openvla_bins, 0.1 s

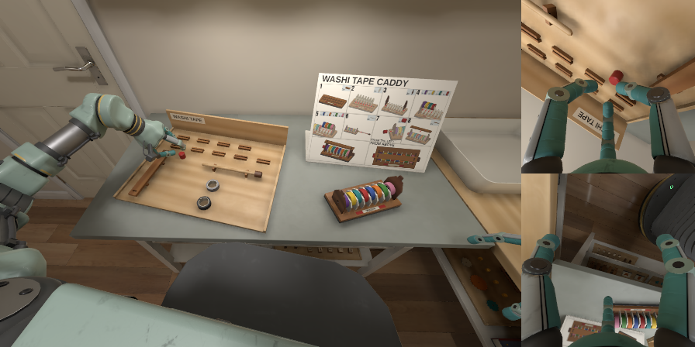R 516 211 406, 0 65 76, -98 -15 13, 142, tips 0 -82 147, 71 41 147, -71 41 147. L -301 -93 709, 36 26 90, -61 79 1, 33, tips 0 21 145, 22 -13 147, -22 -13 147. Base. Head 12 50. Camera 548, 0 -65 -76

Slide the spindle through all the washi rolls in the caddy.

128 128 128 128 128 128 255 128 128 128 128 128 128 128 128 128 129 128 129 118 120 132 62 128 128 128 128 128 128 128 128 128 128 128 128 128 128
